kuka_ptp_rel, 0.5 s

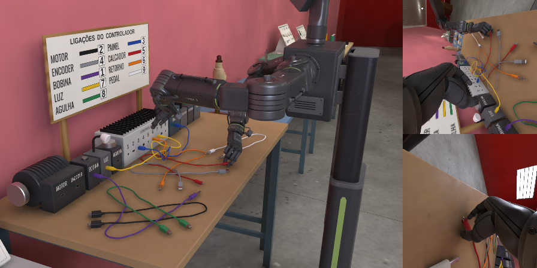R joints 68 32 -113 116 57 -22 -45, 326 45 12, 39 32 -86, -62 79 1, 17, tips 12 19 104, 13 61 106, 5 36 62, -8 33 55, -18 33 50. L joints 78 94 -80 109 130 -55 -106, 451 369 241, 58 -5 -82, 9 100 0, 17, tips 13 -18 104, 13 -60 105, 6 -36 62, -8 -34 56, -18 -33 50. Torso joints 780. Base. Camera -153 1487 652, 36 -87 -33, -92 -39 2

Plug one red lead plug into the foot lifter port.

R: PTP_REL {A1 0.04, A2 0.04, A3 0.07, A4 0.14, A5 -0.03, A6 -0.10, A7 0.09}
R: GRIP(4.0)
R: SET_thumb({thumb_x -0.3, thumb_y 4.8, thumb_z 0.0})
R: SET_index({index_x 0.8, index_y -8.9, index_z -0.1})
L: PTP_REL {A1 0.01, A2 0.01, A3 0.01, A4 0.06, A5 -0.04, A6 0.01, A7 0.06}
L: GRIP(17.2)
